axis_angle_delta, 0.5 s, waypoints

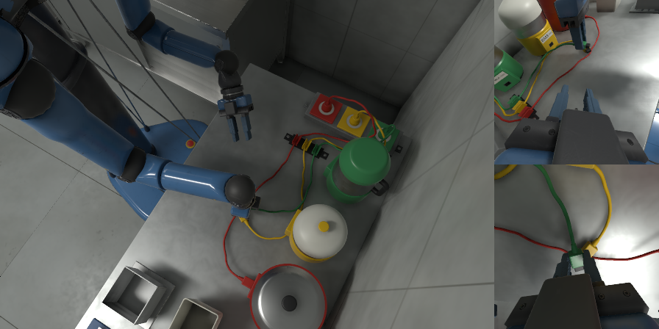R 494 -210 53, 1 6 -100, 4 -100 -6, 26. L 427 -13 98, 40 -72 -57, -91 -21 -37, 32. Base. Camera 609 -449 1174, -12 31 -94, 96 28 -4

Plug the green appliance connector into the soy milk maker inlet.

right position: -2.2 5.0 0.2; rotation: 0.16 0.05 -0.99 33.8; gripper: 2.1
left position: 0.0 0.0 0.0
base: 0.0 0.0 0.0
